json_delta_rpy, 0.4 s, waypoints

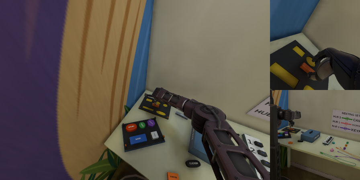R 651 -4 845, -1 0 -100, 99 -15 -1, 31, tips 13 17 105, 20 61 105, 5 61 106, -8 34 55, -18 33 50. Base. Camera 133 23 1394, 73 21 -65, 28 -96 0

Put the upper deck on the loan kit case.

{"arm": {"position": {"x": 2.8, "y": -0.9, "z": -0.7}, "rotation": {"roll": -0.2, "pitch": -0.4, "yaw": 0.0}, "thumb": {"thumb_x": -0.2, "thumb_y": -0.2, "thumb_z": 0.2}, "index": {"index_x": -0.1, "index_y": -0.3, "index_z": 0.8}, "middle": {"middle_x": 0.0, "middle_y": 0.2, "middle_z": 0.1}, "ring": {"ring_x": 0.1, "ring_y": -0.1, "ring_z": -0.3}, "little": {"little_x": 0.4, "little_y": -0.4, "little_z": 0.1}}}
